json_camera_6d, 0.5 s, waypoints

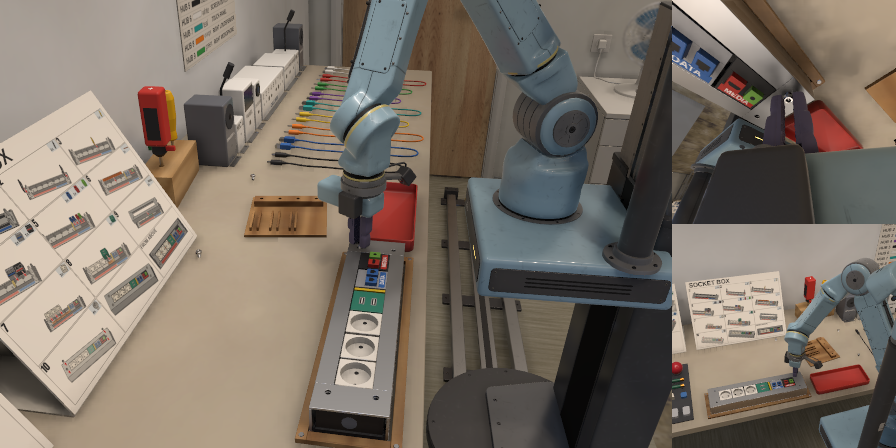R 42 23 949, 0 87 50, -78 -31 54, 9. Base. Camera 1405, 1 -87 -50
{"arm": {"position": [0.042, 0.023, 0.949], "rotation": [-0.624, 0.389, -0.678, -0.782, -0.310, 0.541], "gripper": 0.009}, "base": [0.000, 0.000, 0.000]}

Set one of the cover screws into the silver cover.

{"arm": {"position": [0.042, 0.024, 0.949], "rotation": [-0.624, 0.389, -0.678, -0.782, -0.310, 0.541], "gripper": 0.024}, "base": [0.000, 0.000, 0.000]}
